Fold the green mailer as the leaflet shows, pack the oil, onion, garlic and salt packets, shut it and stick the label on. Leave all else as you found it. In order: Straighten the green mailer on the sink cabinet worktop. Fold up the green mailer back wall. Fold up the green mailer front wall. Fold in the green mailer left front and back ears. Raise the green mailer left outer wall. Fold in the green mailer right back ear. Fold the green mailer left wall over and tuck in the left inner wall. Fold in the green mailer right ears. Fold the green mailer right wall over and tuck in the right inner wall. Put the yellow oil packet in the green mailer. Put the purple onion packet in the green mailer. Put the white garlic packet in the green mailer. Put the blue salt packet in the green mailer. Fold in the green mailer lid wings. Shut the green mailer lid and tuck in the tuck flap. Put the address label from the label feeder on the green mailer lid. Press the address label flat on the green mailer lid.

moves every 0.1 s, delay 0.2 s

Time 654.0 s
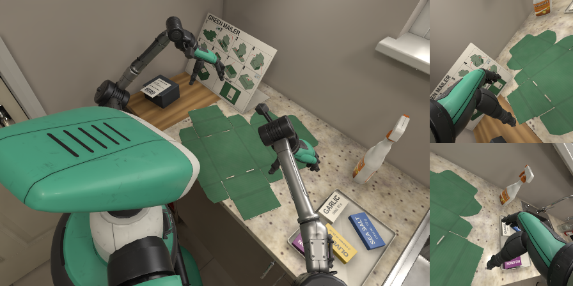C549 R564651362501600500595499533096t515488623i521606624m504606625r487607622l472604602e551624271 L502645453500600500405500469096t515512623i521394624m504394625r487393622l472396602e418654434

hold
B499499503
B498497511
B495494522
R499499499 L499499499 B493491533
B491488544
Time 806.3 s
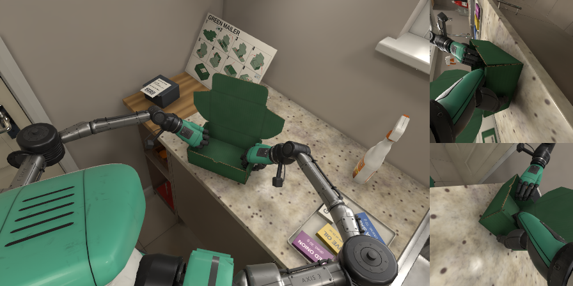C549 R547690387511597522409501542007t517550623i521572625m504572625r488571622l472575609e580632288 L496691417534577555420493560003t517463624i522443626m504447624r488450621l473448609e390642367

R498499501501500500500l500499500
R496497501506499498500
R495496501510498496500m500499500r500498500
R496496501510498495500t500510496i500499500r500499500l500499500
R497498502509499496500
R497499502509499496500r500499500
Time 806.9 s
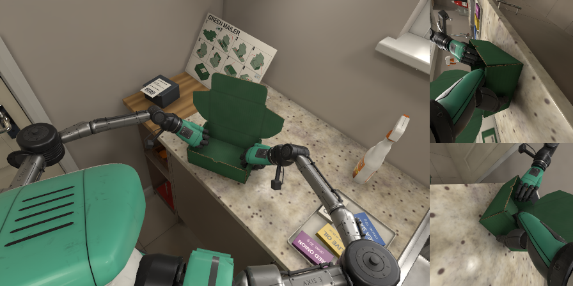C549 R546689388514595529409501540008t516549624i521572624m504572624r488571621l472574609e580632286 L496691417534577555420493560003t517463624i522443626m504447624r488450621l473448609e390642367

R498499502509499496500l500499500
R498499502509499496500
R498500502509499496500
R498500502509499495500
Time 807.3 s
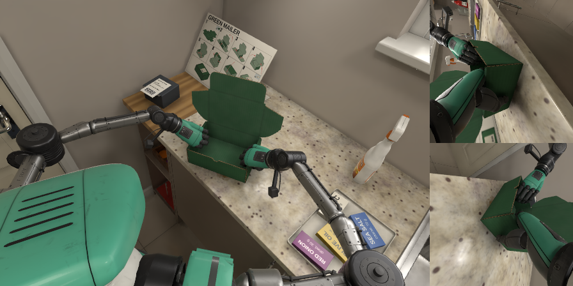C549 R546688389520588543408502539008t517549624i521571624m504571624r488571622l473573609e581634281 L496691418534577555420493560003t517463624i522443626m504447624r488451620l473448609e390642367

R498501502509499495500
R499503502509499496500t498511495m500499500r500498499l500499500
R498506502508499496500t498510496i500499500
R498507502
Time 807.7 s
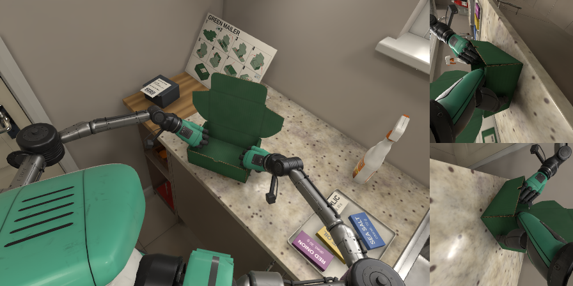C549 R547688389525582552408504539008t518549624i521571624m504571624r488570622l473572609e581635278 L496691418534577555420493559003t517463624i522443626m504447624r488451620l473448609e390642367

R497507501
R498508501
R499511501 Lt502469485i499515494m501505497r501504498
R499513501
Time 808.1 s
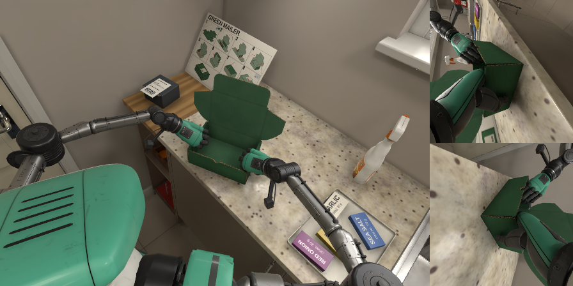C549 R547690390528577557408505539008t517548624i521571625m504571625r488569621l473572609e581636277 L496691417533577555420493559003t517463624i522443626m504447624r488450621l473448609e391642367

R499515501
R500517501 Li497514495m500506497
R501519501
Rt502513495
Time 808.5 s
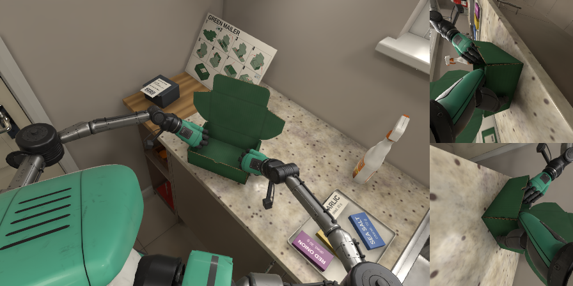C549 R546691390528578556408504539009t514546624i521571624m504571624r488569621l473572609e581636278 L495691417533577555420493559003t518463624i524443626m504447624r488450621l473448609e390642367

Li498515493
R502502503500500500500 L502502503500500500500
hold
hold
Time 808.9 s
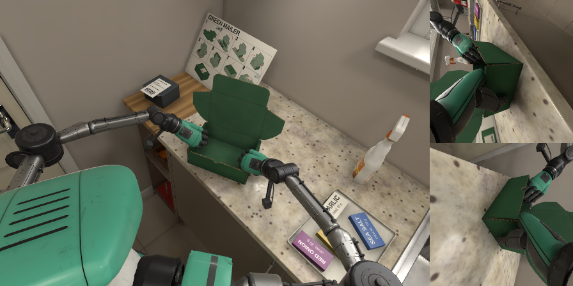C549 R546691390527579555408504540010t513545625i521571624m504571624r488569621l473572609e581636278 L495691417533577555420493559003t517463624i522443626m503447624r488450621l473448609e391642367

Ri500499500m500499500l500499500
hold
R500507500503498500500
R500516499505497499500
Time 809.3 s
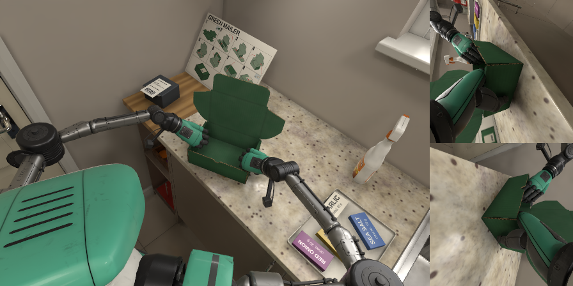C549 R546691390528579554409504541008t514547624i521570625m504570624r488569621l473571609e581636278 L495691418533577555419492559003t517463624i522443626m503446624r488450621l473448609e391641367

R501522498505496498500
hold
hold
R503522499
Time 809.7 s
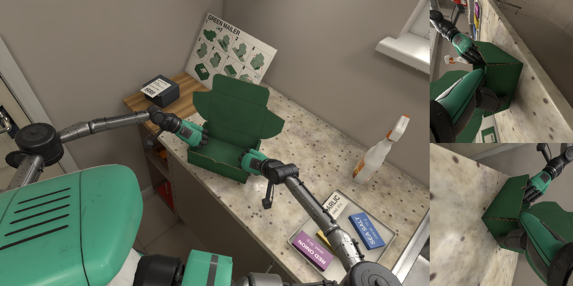C549 R546691390528577558408503540009t514546624i521570625m504570624r488569621l473571609e581636278 L495690417533577555419492559003t517463624i522443626m503446624r488450621l473448609e391641367

Rt503514495
hold
R502502502500500500500 L502502502500500500500
hold
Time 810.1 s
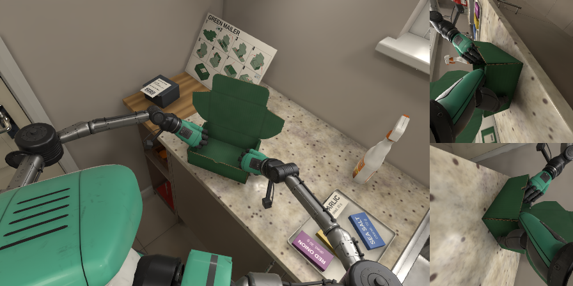C549 R546691390527578556408504540009t513546624i521570625m504570624r488569621l473571609e581636278 L495691417533577555419492559003t517463624i522443626m503446624r488450621l473448609e391641367

Rt504512496
Rt502511496
hold
R500505500
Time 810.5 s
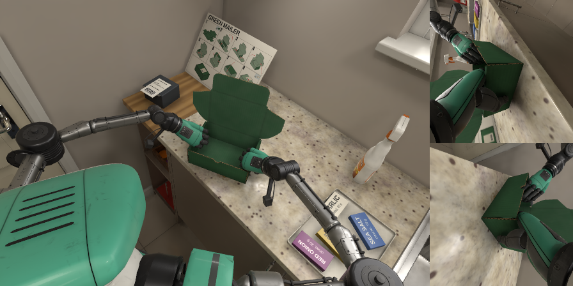C549 R547691390528580554409504541007t514548624i521570625m504570625r488569621l473571609e581636278 L495691418532577555419492558003t517463624i522443626m503446624r488450621l473448609e390641367

R500514498504497499500t501511496
R500521497506496498500
R501522496504496498500t502513495
hold
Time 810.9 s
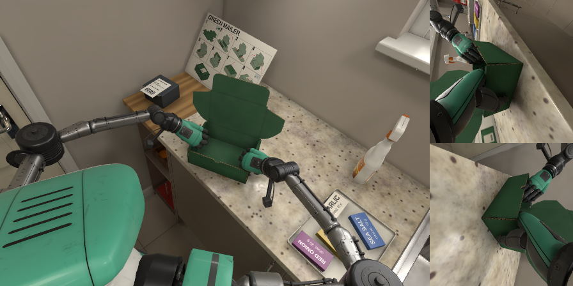C549 R546691391528578556408503540008t514547624i521570625m504570625r488569621l473571609e581637278 L495691418532577555419492558003t517463624i522443626m503446624r488450621l473448609e390641367

hold
Lt501470486i498516494
hold
hold
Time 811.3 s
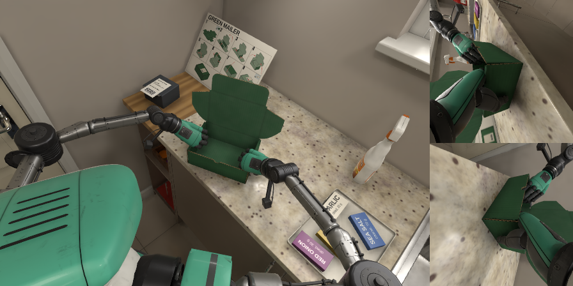C549 R546691390527578556408504540009t513546625i521570625m504570625r488569621l473571609e581637278 L495691417532577555419492558003t518463624i522443626m503446624r488450621l473448609e390641367

R502502502500500500500 L502502502500500500500
hold
Rt504512496
Rt503513496i500497500m500497500
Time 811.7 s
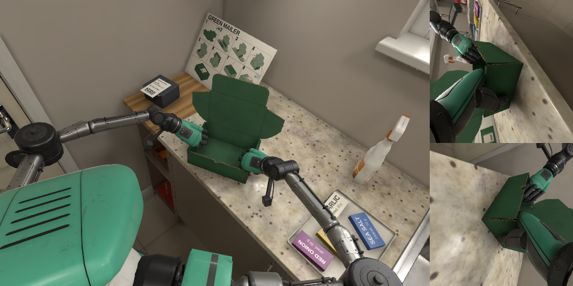C549 R547691391528581552409504541007t513548624i521570625m504570625r488569621l473571609e581636279 L495691418532577555419492558003t517463624i522443626m503446624r488450621l473448609e390641367

Rt502513496
R500506499503498500500t501513495
R500515497505496499500
R500521496505496498500m500498499
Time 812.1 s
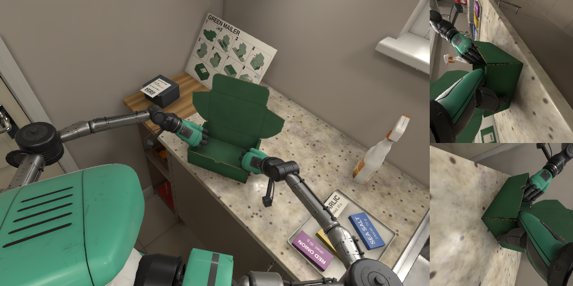C549 R546691391528579555409504541007t514547624i521570625m504569625r488569621l473571609e581637278 L495691418532577555419492558003t517463624i522443626m503446624r488450621l473448609e390641367

R501522496t503515494
R502522497503497498500
R503521498 L503503503
Rt504515495
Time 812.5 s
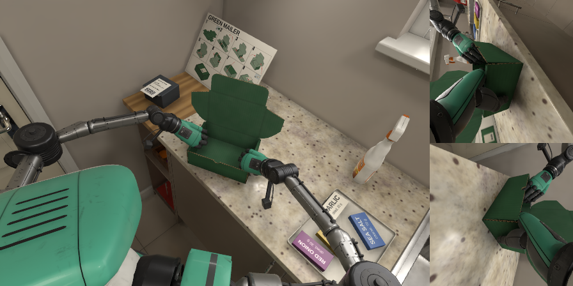C549 R546691390528578557408504540007t512546625i521568625m504568624r488569621l473571609e581637278 L495690417532577555419492558003t517462624i522442626m503446624r488450621l473448609e390641367

R503521498
R503523498
R503526498
R503528498
R504529498
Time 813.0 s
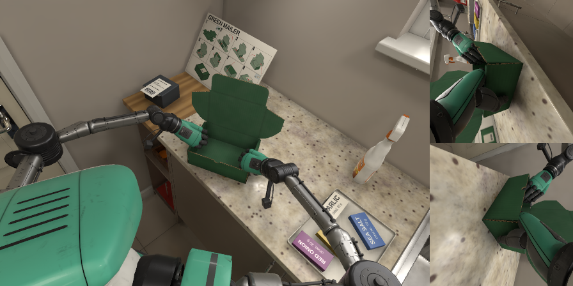C549 R546691390527578556408503540007t512546625i521568625m504568624r488569621l473571609e581637278 L495690417532577555419492558003t517462624i522442626m503446624r488450621l473448609e390641367

R503502503500500500500 L503502503500500500500
R503502503500500500500
hold
Rt503514495i500498499
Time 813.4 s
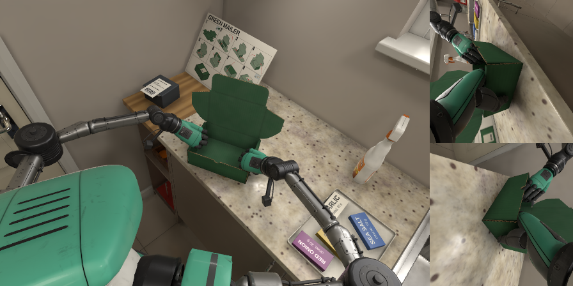C549 R546692391527581552409504541007t513547624i521569625m504569625r488569621l473571609e581637279 L495691418531578555419492558003t517463624i522443626m503446624r488450621l473448609e390641367

Rt502514495
Rt501512496 Lt500471486
R500503499503498500500t500506498i500499500m500499500 L501502500
R500502498504497499500t499500500i500500501m500501500
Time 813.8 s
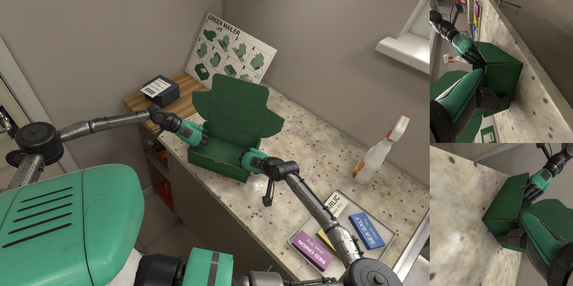C549 R546691391527580554409504541007t514547625i521569624m504569625r488569621l473571609e581637279 L495691418531577555419492558003t517463624i522443626m503446624r488450621l473448609e390641367

R500502497505497498500t500499500i500501500r500501500l500501500 L501502500500500500500
R501501496505497498500t500499500i500502500m500502500r500503500l500502500
Rt500499499i500503500m500503500r500504500l500503500 L500502500
R501503498503498499500t499497499i500505500m500504500r500505500l500505500
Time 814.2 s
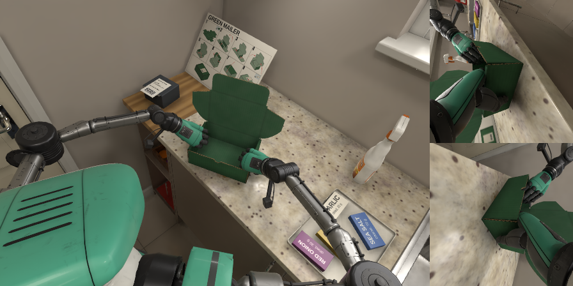C549 R546690390528577558408504539011t514544625i521570625m504570625r488570621l473572609e581637277 L495691417531578555419492558003t517462624i522442626m503446624r488450621l473448609e391641367

Rt500487498i500508500m500507500r500507500l500507500
Rt501480498i500505501r500504501l500504500
Rt501485500i500502501m500502501r500501501l499500500
Ri500498500m500498500r500498500l500497500
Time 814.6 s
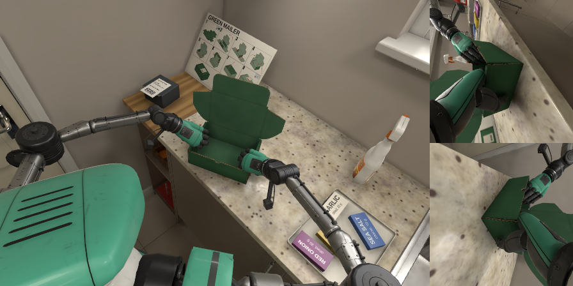C549 R546690390528576559408504538024t514537624i521576625m504576625r488576621l473578609e581637276 L495691417532578555419492558003t517462624i522442626m503446624r488449621l473448609e390641367

Rt500499501i500496500m500496500r500497500l500496500
Ri500496500m500496500r500496500l500496500
Ri500496500m500496500r500496500l500496500
Ri500496500m500496500r500495500l500496500
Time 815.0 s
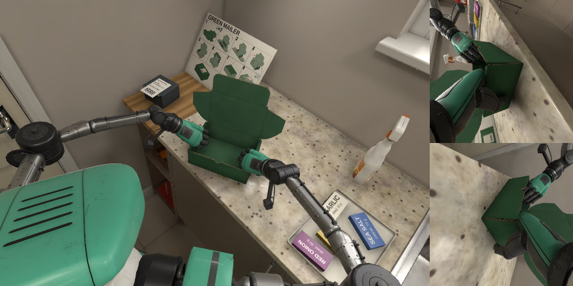C549 R546690390528576559408504538034t514525624i521575626m504574625r488575622l473575609e581637276 L495691417532578555419492558003t517462624i522442626m503446624r488449621l473448609e390641367

Ri500496500m500495500r500496500
R501503498500499500500i500496500
R501503499497499502500
R500503499494499503500
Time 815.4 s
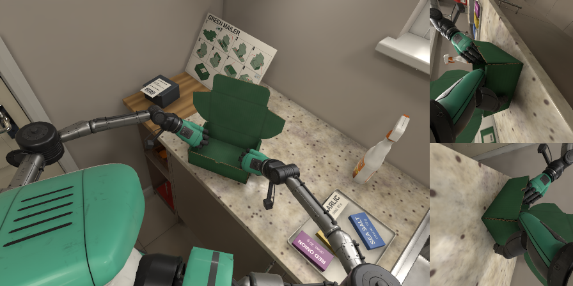C549 R546690390528577558408504538028t514526624i521569626m504568625r488569622l473571609e581637277 L495691417532578555419492558003t517462624i522442626m503446624r488449621l473448609e390641367

R500502500493499504500
R500501500493499504500
R501500501493499504500
R500500501492500504500
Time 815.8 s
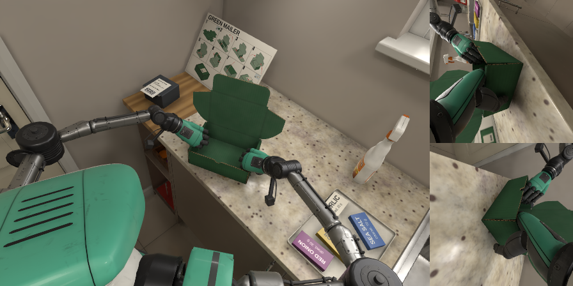C549 R546691390523584550407503537027t514526624i521568626m504568625r488569622l473570609e581636280 L495691417531578555419492558003t517462624i522442626m503446624r488449621l473448609e390641367

R500500501492500504500
R500499501492500504500
R499500501491500504500
R499500501491500503500
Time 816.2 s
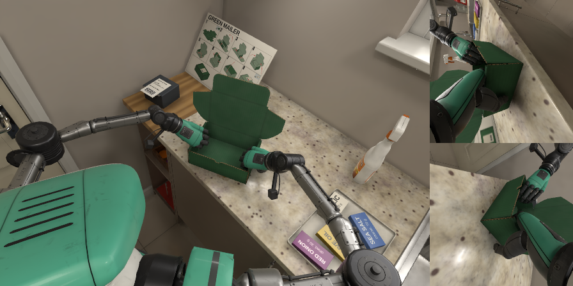C549 R546692389517590539407502537027t514526624i521568626m504568625r488569622l473570609e581635284 L495691417531578555419492558003t517462624i522442626m503446624r488449621l473448609e390641367

R499500501492500503500
R500500501492500504500
R500500501492501504500
R499500501492501504500e497494511
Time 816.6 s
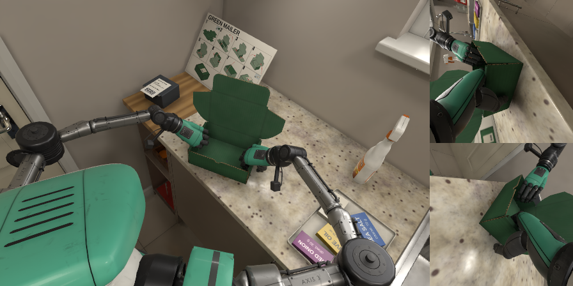C549 R546692389513595529407501537027t514526624i521568626m504568625r488569622l473570609e580635288 L495691417531578555419492558003t517462624i522442626m503446624r488449621l473448609e390641367

R500501501491500503500
R500500501491500503500
R500501501492500504500
R500501501492500504500
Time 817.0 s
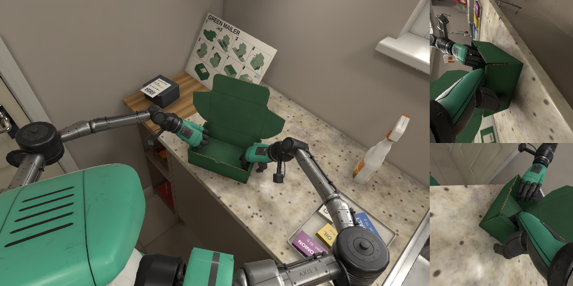C549 R545692389507598516407500537027t514526624i521568626m504568625r488569622l473570609e579633293 L495691417531578555419492558003t517462624i522442626m503446624r488449621l473448609e390641367

R499500501492500504500
R499500501493500503500
R500500501
hold
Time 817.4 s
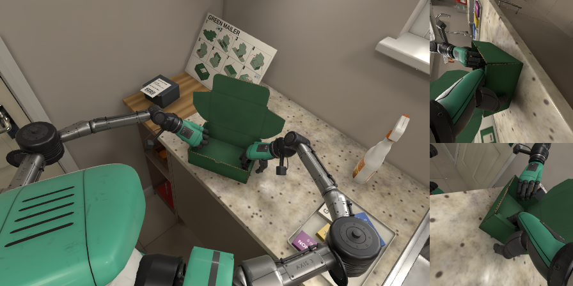C549 R545692389500600505407498537027t514526624i521568626m504568625r488569622l473570609e577633298 L495691417531578555419492558003t517462624i522442626m503446624r488449621l473448609e390641367

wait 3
R499500500
R499500499
Lt500472487i498517493m501507496r500504498
hold
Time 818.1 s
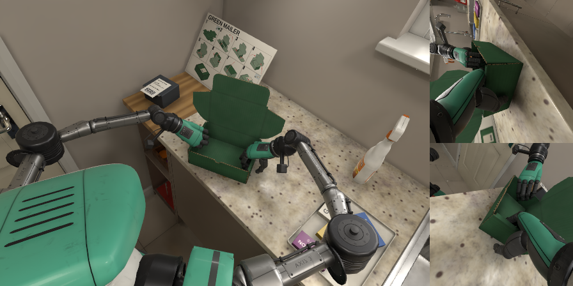C549 R545692389500600503407499537027t514526624i521568626m504568625r488569622l473570609e577633300 L495691417531578555419492558003t517462624i522442626m503446624r488449621l473448609e390641367

hold
R500498500498501500500t501504500i500495500m500496500r500495500l500496500
R501497501497501500500t501505500i500494500m500495500l500495500
R501497501497501500500i500494500m500495500r500495500l500495500
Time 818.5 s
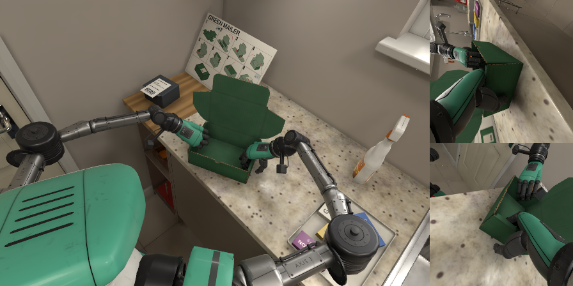C549 R545692388500600502407499538025t515526624i521567626m504567625r488568622l473570609e577633300 L495691417531578555419492558003t517462624i523442626m504446624r487450621l473448609e390641367

Rt500504500i500499500m499500500r500495500l500495500
Rt500504500i500500499m500501500r500500499l500495500
Rt500504500r500501500l500495500
Rt500504500l500499500
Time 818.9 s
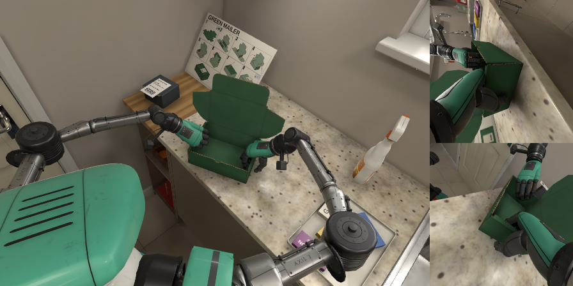C549 R545691389500600499408500539017t515532624i521564626m504565626r488564622l472563609e576632301 L495691417531578555419492558003t517462624i523442626m504446624r487450621l473448609e390641367

Rt500504500l500500499
Rt500504500
Rt500504500
Rt500504500i500500501
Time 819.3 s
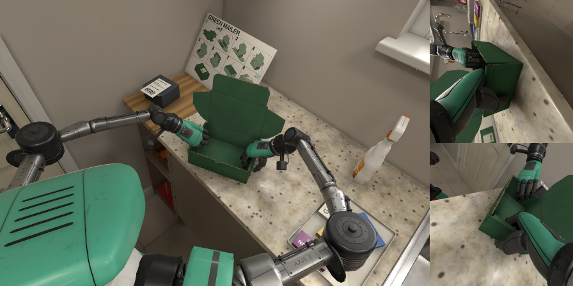C549 R545691389500600499408500538013t515537624i521565625m504566626r488565622l472564609e576632301 L495691417531578555419492558003t517462624i523442626m504446624r487450621l473448609e390641367

Rt499504500i500500501l500500501
Rt500501500i500499500m500499500r500499499
Rt501510496i500493498m500496499r500497499l500499500
Rt503524488i499485495m500492497r500496499l500497499
Rt505535479i499479492m500488495r500494498l500496499
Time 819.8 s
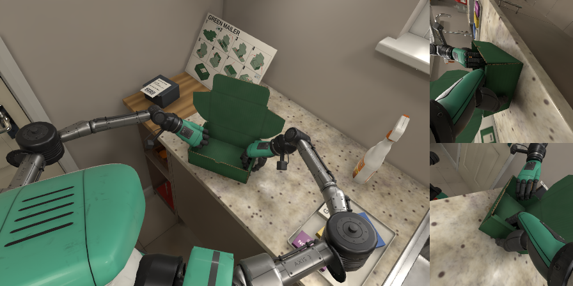C549 R545691389500600499408500539010t515541625i521565626m504566626r488565622l472564610e576632301 L495691417531578555419492558003t517462624i523442626m504446624r487450621l473448609e390641367

Ri499481492
Ri499480492m500489496r501495498
hold
R500500501
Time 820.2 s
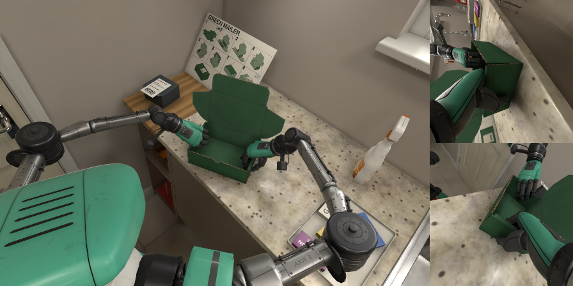C549 R545692389500600499408500538003t516544623i521562625m504563625r487563621l472563609e576632301 L495691417531578555419492558003t517462624i523442626m504446624r487450621l473448609e390641367

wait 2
R500499500502501503500
R501499500503501506500
R501499500503500507500
R501498501503501507500
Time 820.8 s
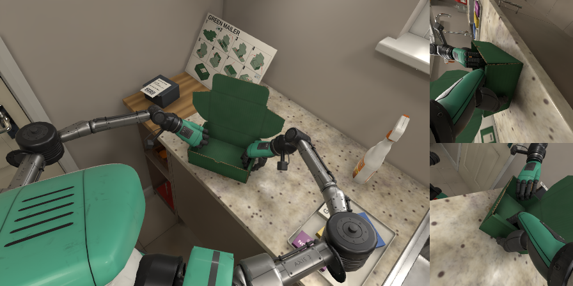C549 R545691388497600501408496538003t515544623i520562625m503563625r488563621l472563609e577633300 L495691417531578555419492558003t517462624i523442626m504446624r487450621l473448609e390641367

R501499501t504532481l501496499
R501499500501501502500
R500499500
hold
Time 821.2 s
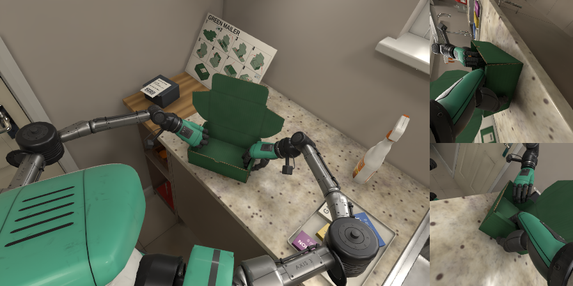C549 R545691389489599504408489538003t515545623i520562625m503563625r488563621l472564609e577635299 L495691418531578555419492558003t517463624i523442626m504446624r487450621l473448609e390641367

hold
hold
Rt504531482m501489495l502496499
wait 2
R500501501499501498500
R500502501498501495500
R499503501498501494500
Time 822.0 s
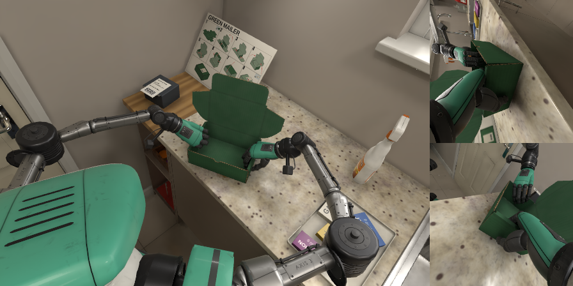C549 R545691389489599504408489537003t515545623i520562625m504563625r488563621l472564609e577634299 L495691418531577555419492558003t517463624i523442626m504446624r487450621l473448609e390641367

R499504501498501494500
R499505500498501494500r500496499l500498500
R499506500498501494500
R499508500498501494500 Lt499472487
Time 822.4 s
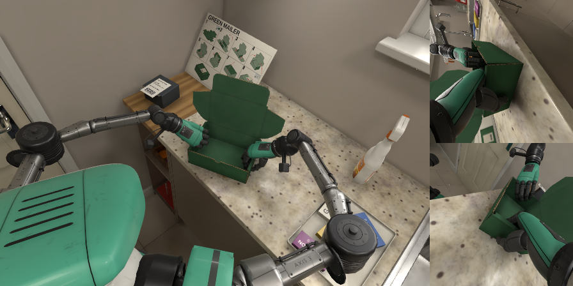C549 R545692389498600500407498538003t515544623i520562625m504563625r488563621l473563609e576633301 L495691418531577555419492558003t517463624i523443626m504446624r487450621l473448609e390641367

R500510500497500494500l501497499
Re497496506
hold
R501510500499501499500t505534480m501491496l500499500
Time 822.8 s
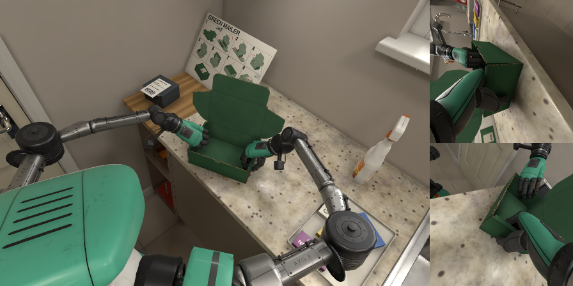C549 R545692389505600499408505538003t515544623i520562625m504562625r488563621l472562609e576632302 L495691417531577555419492558003t517463624i523443626m504446624r487450621l473448609e391641367

hold
hold
R501506500499500502500t505531482i500483493m500491497
R502502499500500504500t503525487i500486495m500493498r500498499
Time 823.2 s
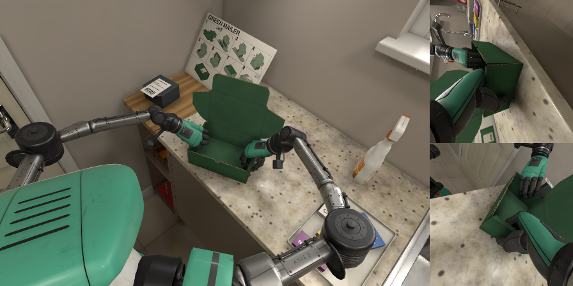C549 R545692389506600498408506538003t515544623i520562625m504562624r488563621l472562609e575631302 L495691417531577555419492557003t517463624i523443626m504446624r487450621l473448609e391640367

R502499500502501504500t503521490i500489496m500494498r500498500
R501496500503501503500t502517492i500490497m501495498
R501495500505500501500t502515493i500491497r500498500
R501496500507500499500t501513495i500492498m500496499r500497499l501498500
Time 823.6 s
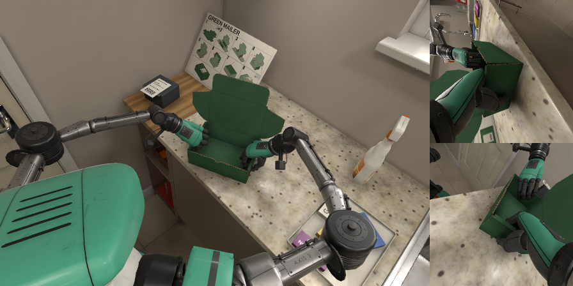C549 R545692389501600500408501538004t515544623i520562625m504563625r487563621l472563609e576632301 L495691417531578555419492558003t517463624i523443626m504446624r487450621l473448609e390640367

R501496501509500497500t501512496i500493498
R501497501509499497500t501511496
R500497501508499497500
R500498501508500497500t501511496i500494498
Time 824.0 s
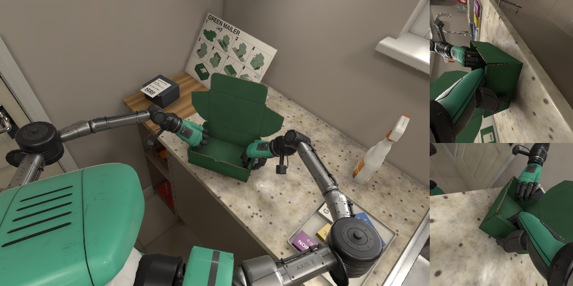C549 R545690389503600509407500537005t515543623i521563625m504563625r487563622l472563610e578632297 L495691418531578555419492558003t517463624i523442626m504446624r487450621l473448609e390640367

R501498501508500497500t501510496r501498499
R501498501509500497500
R501498501509500497500t500510496m500497498
R501498501508500497500i499495499
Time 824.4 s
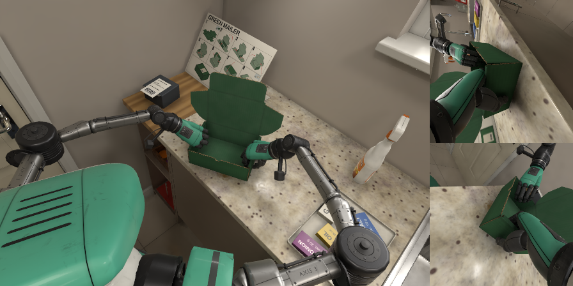C549 R546689390508597521407500536005t516543624i521562625m504563625r487563622l472563610e579633293 L495691418531578555419492557003t517463624i523442626m504446624r487450620l473448609e390640367

R500498501508499497500r500499500
R500499501508499497500
R501500501508500496500
R501500501509500496500
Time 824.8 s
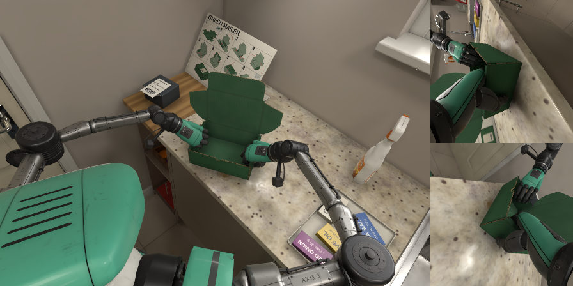C549 R546688391513594532406501535005t516542624i520562625m504563625r488564622l472563610e580634289 L495691418531578555418492557003t517463624i523442626m504447624r487451620l473448609e390640367

R501499501509500497500
R501499501508500497500i500496499m501497499r500497499
R500500501508499497500
R500501501508499497500
